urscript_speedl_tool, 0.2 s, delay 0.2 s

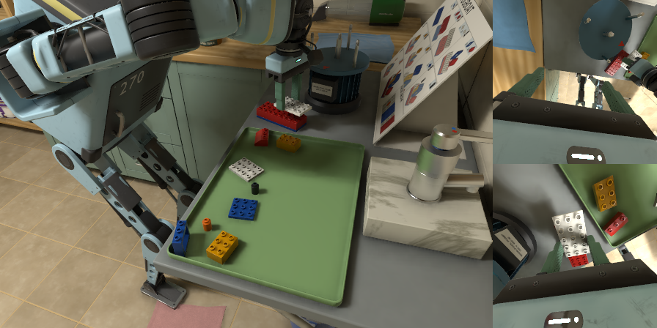R 82 401 731, 0 100 -1, -70 -1 -71, 47. L 168 174 957, 0 100 0, -41 0 -91, 110. Camera 475, -3 63 77, 100 5 0

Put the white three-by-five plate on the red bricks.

speedl(in_tool([-0.006, -0.001, 0.031, 0.00, 0.00, 0.00]), a=5) # right
rq_move(170) # right
speedl(in_tool([0.000, 0.000, 0.000, 0.00, 0.00, 0.00]), a=5) # left
rq_move(0) # left
